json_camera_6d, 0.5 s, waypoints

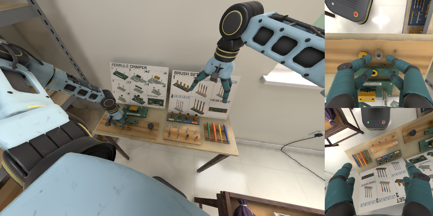R 184 -68 428, 0 62 78, -86 -40 32, 112, tips 19 -66 131, 19 66 131, -19 66 131, -19 -66 131. L -268 93 691, -1 62 78, -99 -13 9, 28, tips 19 22 131, 19 -22 131, -19 -22 131, -19 22 131. Base. Camera 661, 0 -62 -78
{"right": {"position": [0.184, -0.068, 0.428], "rotation": [-0.510, 0.672, -0.537, -0.860, -0.398, 0.318], "gripper": 0.112, "thumb": [0.019, -0.066, 0.131], "index": [0.019, 0.066, 0.131], "middle": [-0.019, 0.066, 0.131], "ring": [-0.019, -0.066, 0.131]}, "left": {"position": [-0.268, 0.093, 0.691], "rotation": [-0.158, 0.771, -0.617, -0.987, -0.128, 0.094], "gripper": 0.028, "thumb": [0.019, 0.022, 0.131], "index": [0.019, -0.022, 0.131], "middle": [-0.019, -0.022, 0.131], "ring": [-0.019, 0.022, 0.131]}, "base": [0.000, 0.000, 0.000]}

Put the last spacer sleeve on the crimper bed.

{"right": {"position": [0.184, -0.068, 0.428], "rotation": [-0.510, 0.673, -0.536, -0.860, -0.398, 0.319], "gripper": 0.112, "thumb": [0.019, -0.066, 0.131], "index": [0.019, 0.066, 0.131], "middle": [-0.019, 0.066, 0.131], "ring": [-0.019, -0.066, 0.131]}, "left": {"position": [-0.267, 0.106, 0.708], "rotation": [-0.158, 0.772, -0.615, -0.987, -0.127, 0.094], "gripper": 0.028, "thumb": [0.019, 0.022, 0.131], "index": [0.019, -0.022, 0.131], "middle": [-0.019, -0.022, 0.131], "ring": [-0.019, 0.022, 0.131]}, "base": [0.000, 0.000, 0.000]}
